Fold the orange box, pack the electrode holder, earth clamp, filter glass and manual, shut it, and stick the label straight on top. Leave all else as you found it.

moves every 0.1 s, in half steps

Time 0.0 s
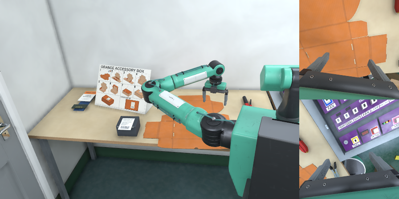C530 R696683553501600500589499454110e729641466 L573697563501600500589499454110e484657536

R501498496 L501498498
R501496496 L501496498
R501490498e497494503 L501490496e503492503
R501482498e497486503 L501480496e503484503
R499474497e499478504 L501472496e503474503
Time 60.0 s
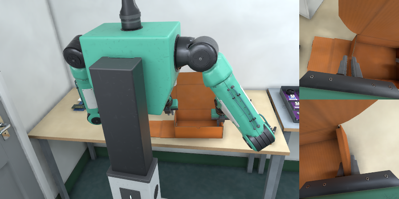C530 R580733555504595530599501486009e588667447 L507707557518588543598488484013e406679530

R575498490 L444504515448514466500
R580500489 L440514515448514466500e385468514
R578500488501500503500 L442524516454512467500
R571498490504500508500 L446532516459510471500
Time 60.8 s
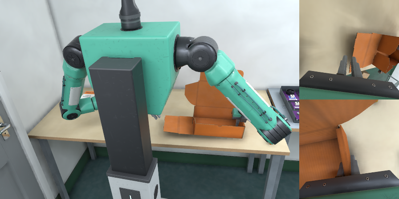C530 R605733551495595531599510487009e600658444 L490716563552585494584447489013e374670531

R498498499 L499536497
L498532499
R498498499502500501500 L503530499
L510526497
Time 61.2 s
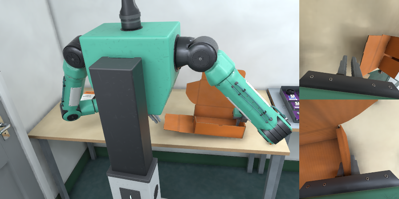C530 R605733551492594532598513487009e600657444 L490725563552585493584447489013e375671530

L518518496
L525508496
L529500495
L529494495
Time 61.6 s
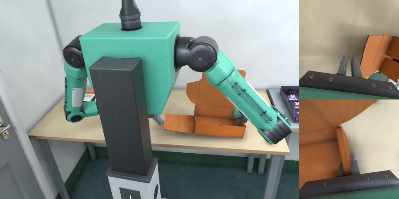C530 R605733551492594532598513487009e600657444 L494727562552585493584447489013e380673530

L527488494
L520482496501500498500
R496498499503500499500 L516474495500500494500
R492500499501500496500 L516468495498500487500
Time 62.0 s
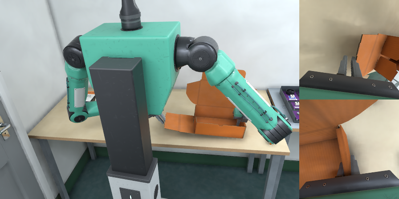C530 R606733551493595532598512486009e600657444 L499724562553584493584446489012e383674530

R490500499500500494500 L519466494497500484500
R489500501501500492500 L523468495499500485500
R492500499501498490500 L530466493500502487500
R494500500501498490500 L536464493499502491500
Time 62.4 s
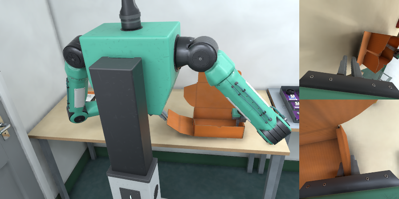C530 R605733551500595530599505486009e600658444 L504717561561579492578438490012e384675529

R494500500501500492500 L547458493498500493500
R494500500502500494500 L556452491
L565452490501500503500
L572458488501500509500
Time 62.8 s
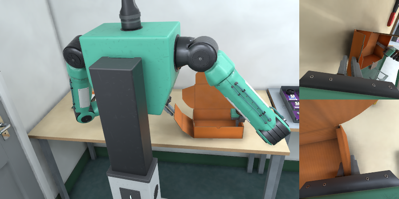C530 R605733551504595530599500486009e599659444 L514709560563577492576436490012e394677532

L577468490504500518500e602504537
L577480490506500527500
L568488492504500533500
L556492491504500533500
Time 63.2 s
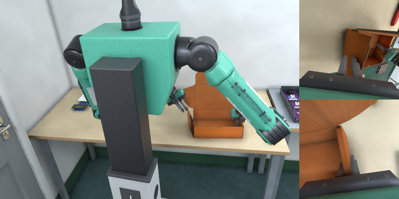C530 R605733551504596529599500486009e599659444 L532703557548587493587452489012e417677539

L535494495505500523500
L520496496504500514500
R496498501503500499500 L507498498
hold
